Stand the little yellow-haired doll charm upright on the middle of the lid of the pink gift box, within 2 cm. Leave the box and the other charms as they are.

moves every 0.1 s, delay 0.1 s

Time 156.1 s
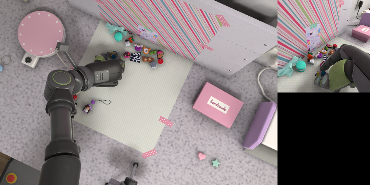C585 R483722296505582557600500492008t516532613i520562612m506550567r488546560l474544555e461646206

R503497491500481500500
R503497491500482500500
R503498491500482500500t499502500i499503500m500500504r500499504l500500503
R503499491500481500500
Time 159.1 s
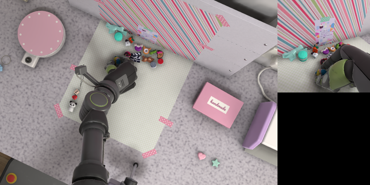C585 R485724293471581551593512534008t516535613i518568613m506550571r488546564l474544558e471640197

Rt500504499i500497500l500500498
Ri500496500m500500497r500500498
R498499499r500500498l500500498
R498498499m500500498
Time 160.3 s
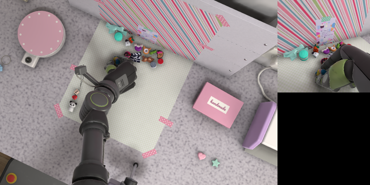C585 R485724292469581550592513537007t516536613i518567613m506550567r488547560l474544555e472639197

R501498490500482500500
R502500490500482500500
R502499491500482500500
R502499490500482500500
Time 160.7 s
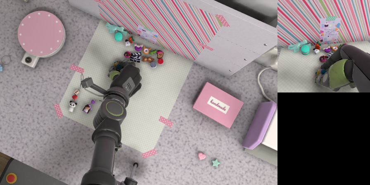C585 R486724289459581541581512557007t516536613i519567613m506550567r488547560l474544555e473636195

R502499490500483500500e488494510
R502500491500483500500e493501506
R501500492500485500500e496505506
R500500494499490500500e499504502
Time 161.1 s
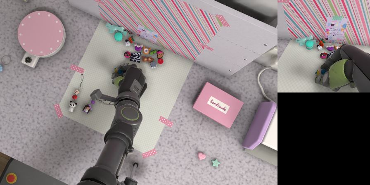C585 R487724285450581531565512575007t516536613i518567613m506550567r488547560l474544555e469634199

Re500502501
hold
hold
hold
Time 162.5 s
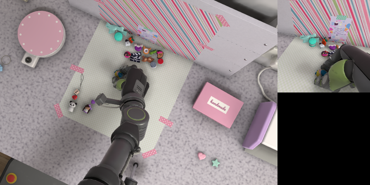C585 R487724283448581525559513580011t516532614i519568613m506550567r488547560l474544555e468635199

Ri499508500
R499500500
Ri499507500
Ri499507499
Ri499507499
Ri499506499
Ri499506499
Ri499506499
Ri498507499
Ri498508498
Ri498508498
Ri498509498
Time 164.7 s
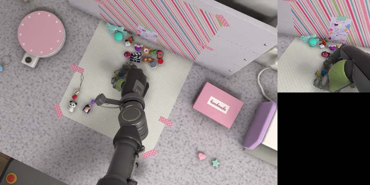C585 R487724283448581526559512580020t516529614i517580612m506550567r488547560l474544555e475639192

Rt500501500i499499501e507509490
Ri499498501
Ri499497501e507511489
Ri500497500
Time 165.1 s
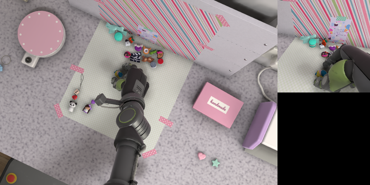C585 R487724283448581526559512580018t516530614i517578613m506550567r488547560l474544555e478641189

Ri500496500e507512491
Ri500496500
Ri500495500
hold
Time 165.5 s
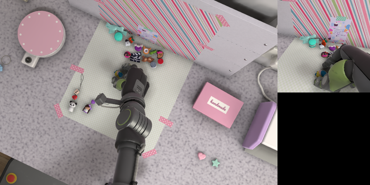C585 R487724283448581526559512580017t516530614i517576613m506550567r488547560l474544555e480645186

R497500499499500498500i500496500
R496497500496499493500e499493502
R494493501492498488500e498491504
R495490503490499484500t500499500
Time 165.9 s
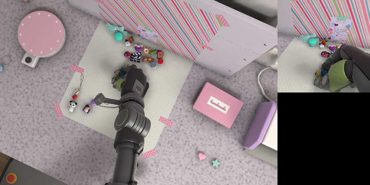C585 R487724283450582525559512580015t516530614i518572613m506550567r488547560l474544555e480644186

R495490503490499483500t500497500i500501500m500500502r500500502l500500502
R496489503490499482500m500500503
R496491502490499482500m500500503r500499503l500500502
R497491501490498482500i500502500m500500502
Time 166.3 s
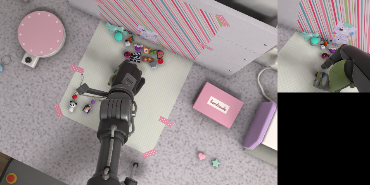C585 R486722284467594513560510580016t516529614i518571613m506550568r488547561l474544556e474634193

R497492501490498482500l500500501
R496493502489499482500m500500501
R495494503489499482500
R495494503490499482500
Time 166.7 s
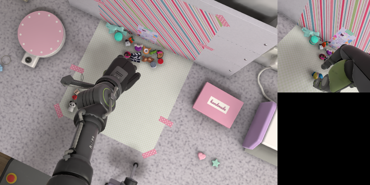C585 R486719284494600497560506580017t516527614i518570613m506550570r488546563l474544558e461626202

R495496501490498482500
R495496501490498482500
R495497502490498483500
R495498502490499483500e481512512
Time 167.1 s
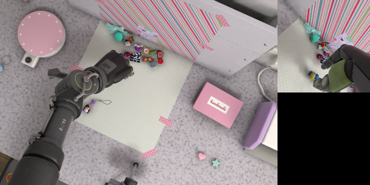C585 R485717285518597484559503581017t516527614i518570613m506550571r488546563l474544558e450625209

R496499502490499483500e484515510
R495500501490499483500e484518510
R496500501491499485500
R497499501495499490500
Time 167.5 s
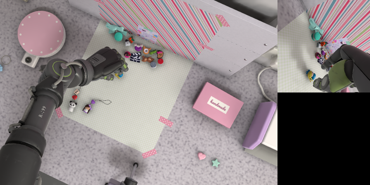C585 R484716285539587471558500581017t516527614i518570613m506550571r488546563l474544558e443631213

hold
R499499499
hold
Rt500502500i500501500
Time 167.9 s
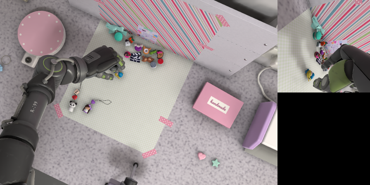C585 R484716286547582468558499582017t516527614i518570613m506550571r488546563l474544558e440633214

R501505498499501500500
R503513497
R504517496499502500500
R503516497
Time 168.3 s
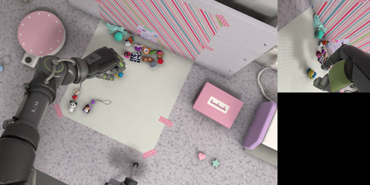C585 R484718285547582466558500581015t516529614i518570613m506550571r488546563l474544558e440635215

R502511498
R501507498
R501504498
hold
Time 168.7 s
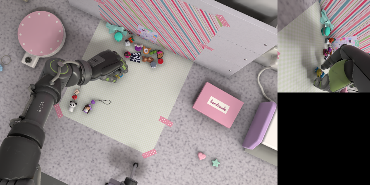C585 R485724284546582466559500580014t516529614i518569613m506550571r488546563l474544558e441640215

hold
hold
R499500500
Rt500504500i500496500
R499501500t500506500
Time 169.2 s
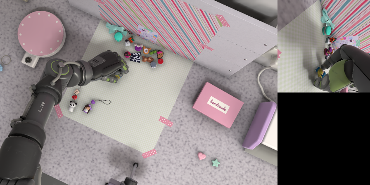C585 R486724284546582466559500580014t516529614i518569613m506550571r488546563l474544558e441640215

Ri500496500
Rt501505499i500497500m500500499r500500499l500500499
Rm500500498r500500498l500500498
R500498500t502506498i501496499m500500497
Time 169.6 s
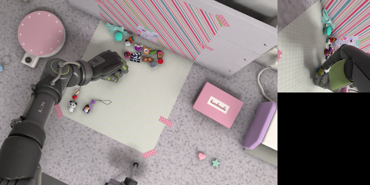C585 R486724284546582466559500580009t515532614i519566613m506550570r488546563l474544557e441641215

R500497500r500500498l501500498
R500495500m500500498
R499493499t501505499r500501498
hold
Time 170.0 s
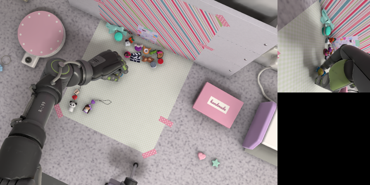C585 R486724285546582466559500581008t516533613i519566612m506550567r488546561l475544555e441640215

hold
hold
hold
R508491496506503502500
R518482493512506505500
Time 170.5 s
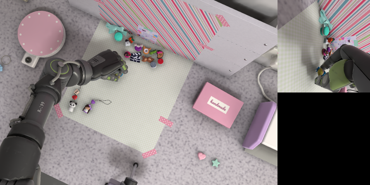C585 R486723284546582466559500580008t516533613i519565612m506550567r488547560l475544555e441639215

R526476491516509506500
R527476490516509506500
R527477491516510506500e515476488
R528478491516510507500
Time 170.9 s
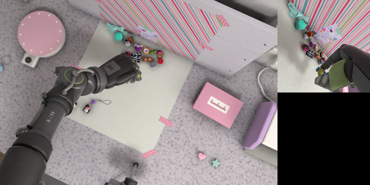C585 R494716282538590477567490573008t516533614i519565612m506550567r488547560l475544555e444629212

R529480490516510507500
R529481489516510507500
R529481489517510507500
R529483489517510507500
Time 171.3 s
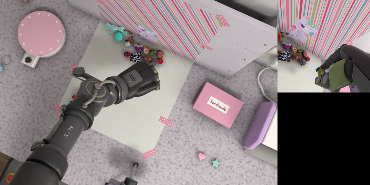C585 R505708279527596494578482560008t516533614i519565612m506550567r488547560l475544555e450621207

R530485489517511507500
R530487489516511508500
R531489489516511508500
R531492488516510508500e513501492
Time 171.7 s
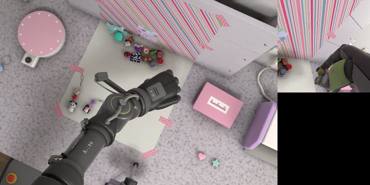C585 R519702274516598515589479541008t516533613i519565612m506550567r488547560l475544555e454617203

R532495487516510507500e513503492
R532497487516511507500e512506495
R532500486516511508500e514509495
R531503486515511508500e524512487
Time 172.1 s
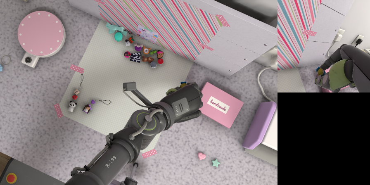C585 R532700270509593535595482524008t516533613i519565612m506550567r488547560l475544555e459618200

R532507486515511508500e535516476
R533510485515512508500e539521471
R533513485514512508500e534526473
R531514485514511507500e529529473
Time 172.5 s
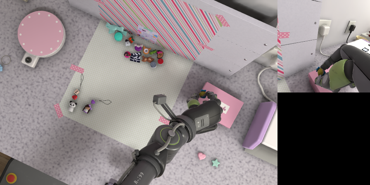C585 R544704265505585552599490506008t516533613i519565612m506550567r488547560l475544555e471624192

R529517485512510507500e523533478
R526517485511509506500
R517511490507506503500
hold
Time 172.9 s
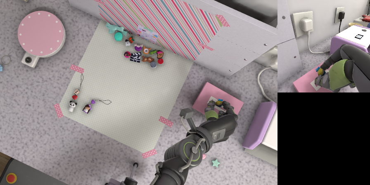C585 R556711259506577564600500492008t516533613i519565612m506550567r488547560l475544555e480636184

hold
hold
hold
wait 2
R498499500
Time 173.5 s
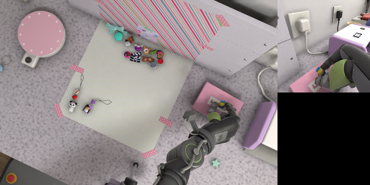C585 R557711259507576565600499491008t516533613i519565612m506550567r488547560l475544555e481638183

R497499500500500501500
hold
R498499500500500500500
hold
R499499499t499505499
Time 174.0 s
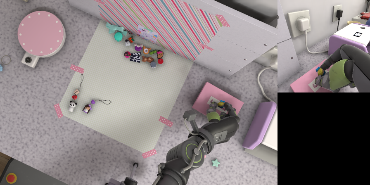C585 R556711259506576565600500491008t516533613i519565612m506550567r488547560l475544555e481638184

R500500499
R500504500
R500507501
R500506501t502504499
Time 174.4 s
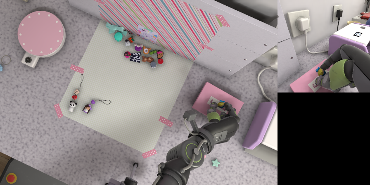C585 R557712259506576565600500491008t514534614i519565612m506550567r488547560l475544555e481639184

R499504500
R499501500e502505496
R499501499
hold
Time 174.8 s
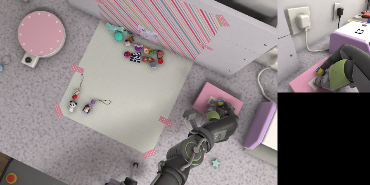C585 R557714260506576565600500491008t515533614i519565612m506550567r488547560l475544555e481641184

hold
hold
Rt500502500i500498500
Rt499500500i500499500
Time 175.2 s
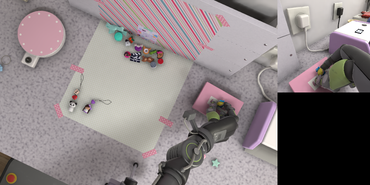C585 R557714259506576565600500491008t516534614i519565612m506550567r488547560l475544555e481642184

Rt500499500i500501500
Rt500498500i500501500
Rt500497500i500503500
Rt500496500i500504500
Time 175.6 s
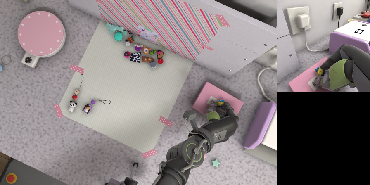C585 R557714259506576565600500491009t516533614i519565613m506550567r488547560l475544555e481642184

Rt499490499i498511500m500500502r500500501l500500501
Rt499489499i497515500m500500503r500500502
Rt499490499i498511500l500500501
Rt499493500i499504500m500500502r500500502l500500501
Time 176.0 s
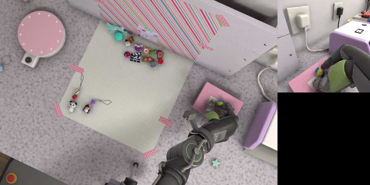C585 R557715259506576565600500491018t517526613i518572613m506550569r488547561l475544556e481642184

Ri500501500r500499502l500500502
hold
R499496499t499493500i499506500
R498493497t499491500i499508500
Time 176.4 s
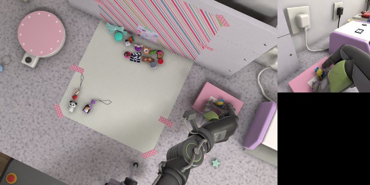C585 R557715259506576565600500491024t516521613i518574613m506550570r488546563l475544557e481642184

R498485493t500495500
R498476488t501501501
R498467484
R497463480
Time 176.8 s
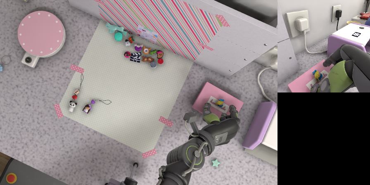C585 R557710257506576565600500490034t516515613i517580613m506550570r488546563l475544558e482637180

R496464479t500502500
R496468479
R497477484
R498488492
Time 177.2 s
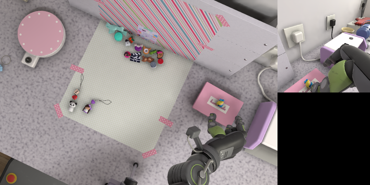C585 R556698250506576565600500491032t516517614i517580613m506550570r488546563l475544558e483626169

hold
hold
hold
hold
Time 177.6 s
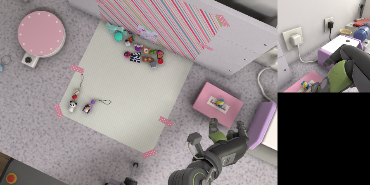C585 R556694247506576565600500491031t516518613i517580613m506550570r488546563l475544558e483624166

hold
hold
hold
hold
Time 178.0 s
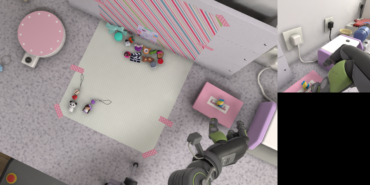C585 R556694247506576565600500491031t516518613i517580613m506550570r488546563l475544558e483624166

hold
hold
hold
hold
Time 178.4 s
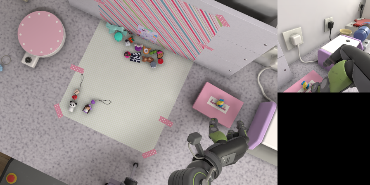C585 R556694248506576565600500491031t516518613i517580613m506550570r488546563l475544558e483624166

done
